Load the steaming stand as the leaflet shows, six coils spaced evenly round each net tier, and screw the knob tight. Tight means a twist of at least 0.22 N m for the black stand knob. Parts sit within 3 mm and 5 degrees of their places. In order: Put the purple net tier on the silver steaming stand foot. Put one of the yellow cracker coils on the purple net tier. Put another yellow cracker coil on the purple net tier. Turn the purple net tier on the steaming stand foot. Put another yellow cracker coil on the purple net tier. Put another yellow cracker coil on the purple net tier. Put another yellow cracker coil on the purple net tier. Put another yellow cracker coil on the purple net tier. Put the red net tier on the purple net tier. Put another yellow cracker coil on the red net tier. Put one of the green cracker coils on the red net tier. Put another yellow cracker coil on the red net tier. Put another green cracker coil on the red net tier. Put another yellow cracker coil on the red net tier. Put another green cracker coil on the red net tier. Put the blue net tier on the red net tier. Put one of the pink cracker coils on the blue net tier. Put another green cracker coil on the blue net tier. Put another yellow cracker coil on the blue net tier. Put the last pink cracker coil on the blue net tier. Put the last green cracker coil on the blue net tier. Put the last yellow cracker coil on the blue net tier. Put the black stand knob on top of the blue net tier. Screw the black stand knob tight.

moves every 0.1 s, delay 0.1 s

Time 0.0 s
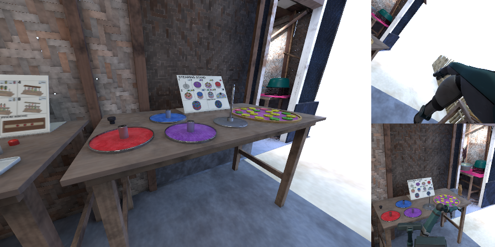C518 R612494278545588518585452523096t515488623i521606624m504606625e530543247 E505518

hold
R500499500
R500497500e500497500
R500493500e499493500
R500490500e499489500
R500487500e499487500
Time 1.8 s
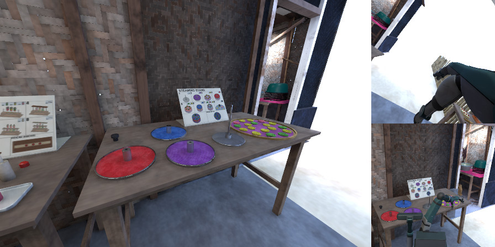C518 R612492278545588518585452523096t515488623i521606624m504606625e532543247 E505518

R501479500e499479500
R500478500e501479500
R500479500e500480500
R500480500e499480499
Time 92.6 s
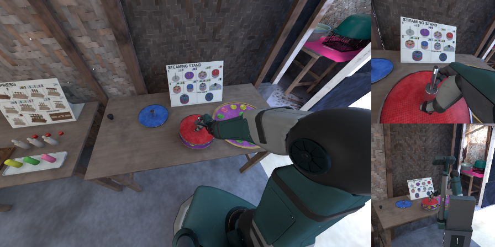C553 R519644359452586520538500592060t515509625i522585625m505584626e547532267 E524553

R510492495500502500500
R517483492500504500500
R524473490500505500500
R524468496500504499500
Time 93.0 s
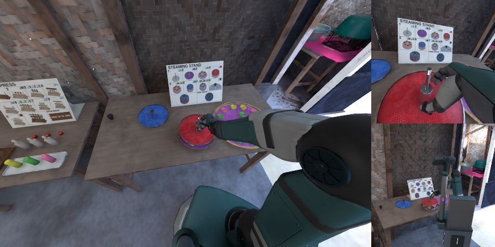C553 R523641357453586521541500591060t515509625i521585625m505584626e548531262 E524553

R520469510499502497500
R518482526498500494500
R521502539498498492500
R525515545498497490500
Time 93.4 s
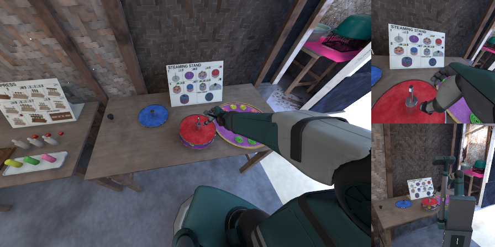C553 R532629361458588522544499590060t515509625i521585625m505584626e551529255 E524553

R528519547498497490500
R530519545498497491500
R532519543498497491500
R535520542498497491500
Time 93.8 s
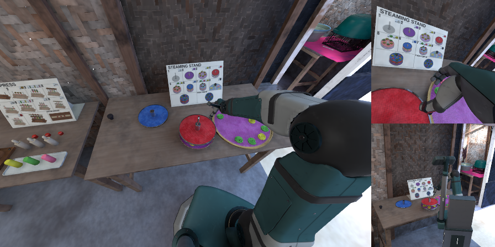C553 R543636380469594517540497592060t515509625i521585625m505584626e552535274 E524553

R537519541498497491500
R538519540498497492500
R539518538498497492500
R541518536497497492500
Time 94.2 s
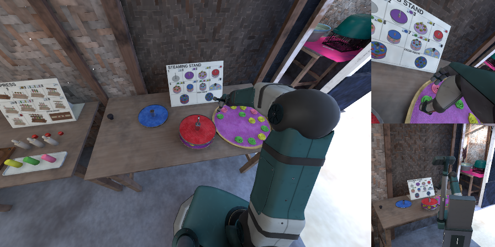C553 R558645398480597511535496594060t515509625i521585625m505584626e556545292 E524553

R542518535497497492500
R543518533498497493500
R544518532498497493500
R543517529497497493500
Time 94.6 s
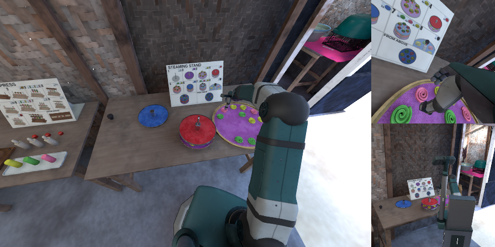C553 R575653412491599505530498596060t515509625i521585625m505584626e563558305 E524553

R540516526497497494500
R532515519498498495500
R520516511
R510513505500499498500
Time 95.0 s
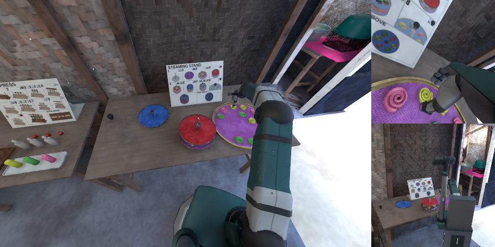C553 R592659423499600500525501597060t515509625i521585625m505584626e570574315 E524553

hold
hold
hold
R500508499
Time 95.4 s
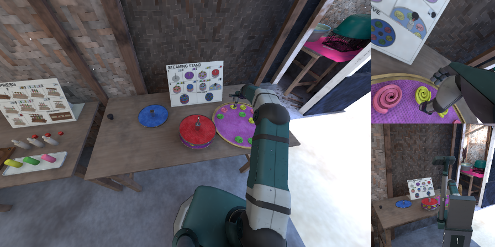C553 R594663425500600500524500597060t515509625i521585625m505584626e571577316 E524553

R501514499
R501515499
R500511499
R499508497
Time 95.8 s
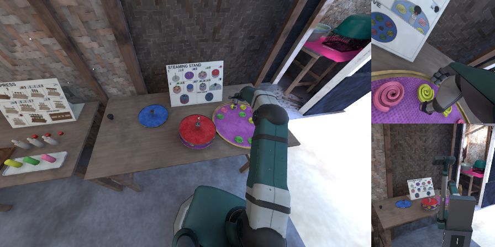C553 R594667424500600500524500597060t515509625i521585625m505584626e571579317 E524553

R499506497
R499503498
hold
hold
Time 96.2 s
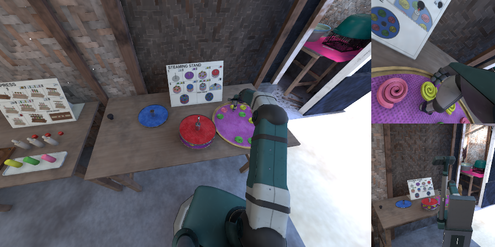C553 R594670423500600500524500597060t515509625i521585625m505584626e571579317 E524553

hold
R500499500t500505500i500495500m500495500
R500498500
Rt500505500i500495500m500495500
Rt500504500i500495500m500494500
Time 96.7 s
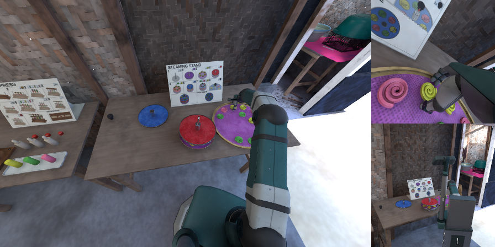C553 R594670423500600500524500597054t515512625i521581625m505581626e571579317 E524553

Rt500499500i499500500m500494500
Rt500500499i500499500m500499500
Rt500505499i500498499m500500499
Rt501511499i500494499m500499499
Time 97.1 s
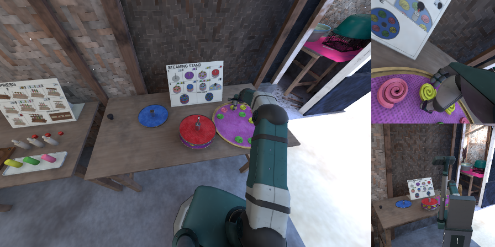C553 R594670423500600500524500597051t515512624i521579626m505577626e571579317 E524553

Rt501512499i500493499m500497499
hold
R500499499i499492499m500495499
R499493499
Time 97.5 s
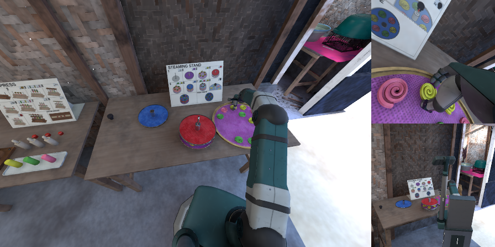C553 R594670423500600500524500597049t515514624i522579625m504578625e571579317 E524553

R497485498t500511499
R490478492500499500500i500493500
R481476484500498500500
R470478475500496500500
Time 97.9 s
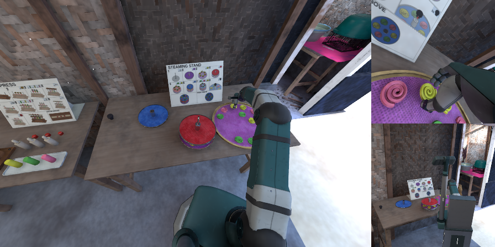C553 R592664421500600500524500597048t515514624i521578625m504577625e570574315 E524553

R464482469500495500500
R462484465500495500500
R462484463499495500500
R463484462499495500500
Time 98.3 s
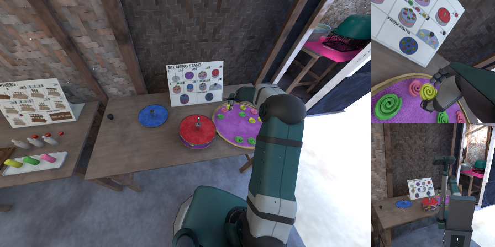C553 R578656409500600501517499598048t515514624i521578626m504577625e563558305 E524553

R464485462499495500500
R465485461499495500500
R467484459499495500500
R468483458499495500500
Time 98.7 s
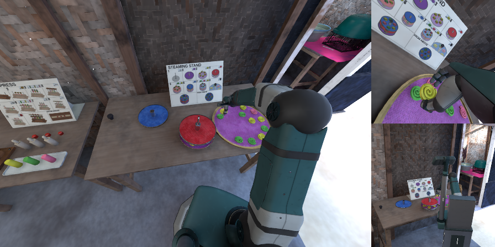C553 R563649393500600501509499600048t515514624i521578626m504577625e557545292 E524553

R469483457499495500500
R471484456498495500500
R473484455499494500500
R474483455499494500500
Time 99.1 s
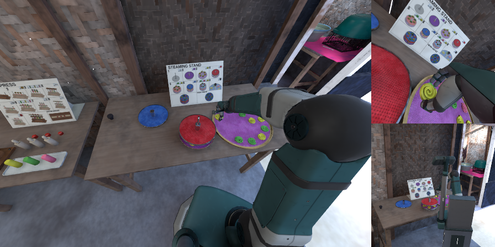C553 R551642374500600501501499600048t515514624i521578626m504577625e553535275 E524553

R476482454499495501500
R476482454499494501500
R475482454499493500500
R469480461499491500500
